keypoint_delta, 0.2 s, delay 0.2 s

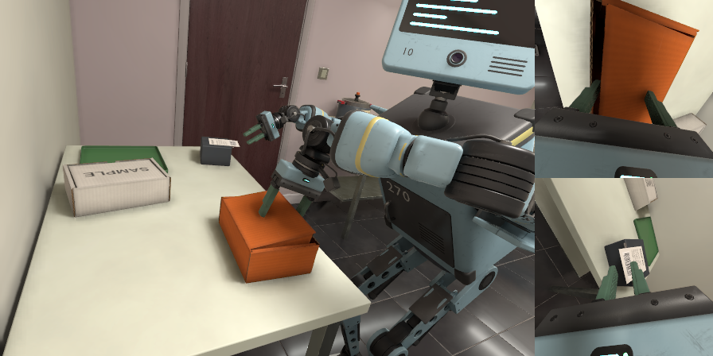R -22 331 1175, -72 47 -51, -49 -86 -10, 24. L 84 348 623, -30 95 -11, -89 -32 -31, 78. Base. Camera 1253, 6 38 92, 99 -16 0

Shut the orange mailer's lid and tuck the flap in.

R499501500500499500500499500 L501523500497499498505501501 B500500500
